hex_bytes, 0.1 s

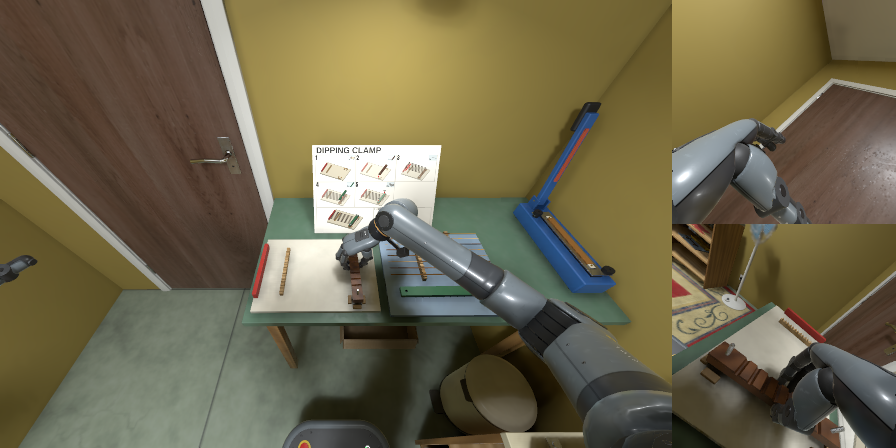R 56 600 398, 1 100 0, -100 1 -3, 23, tips 16 28 123, 25 67 125, 6 68 124, -13 42 57. L -483 256 184, 10 -10 99, 97 24 -8, 96, tips 17 13 122, 29 -106 123, 6 -107 125, -18 -107 121. Base. Head 0 46. Camera 649, 0 73 69, 100 0 0

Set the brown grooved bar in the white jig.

8057F98137FE80C7F2EAD800800800800800800800800800800800800800800800800800800000800800800800800800800800800800800800800800800800800
